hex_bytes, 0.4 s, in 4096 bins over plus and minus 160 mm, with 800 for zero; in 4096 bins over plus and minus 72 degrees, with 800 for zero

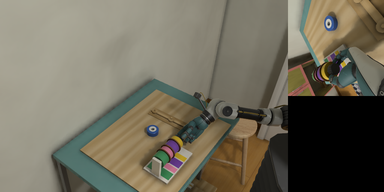R 170 927 877, -61 0 -79, -42 85 32, 36, tips 15 21 124, 24 72 125, 6 72 125, -10 41 62, -22 40 56. Base. Camera 1021, 1 62 78, 100 -2 0

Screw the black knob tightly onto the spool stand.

8057FC7FB7FD7FE4FAB877FD8408008007CC8008017C58018017FE8357FF804818800800800
